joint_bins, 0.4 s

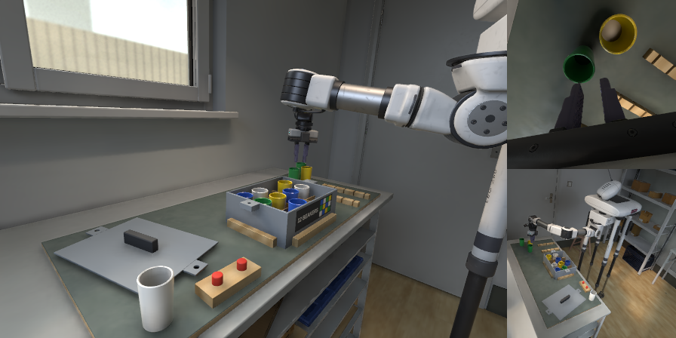R joints -1 99 95 86 82 87 -23, 669 -382 131, 3 2 -100, -88 -48 -3, 24. Torso joints 659. Base. Camera 423 621 315, 40 -89 -22, -91 -42 4

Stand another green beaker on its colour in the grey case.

136 125 131 119 131 126 129 55 128 128 128 128
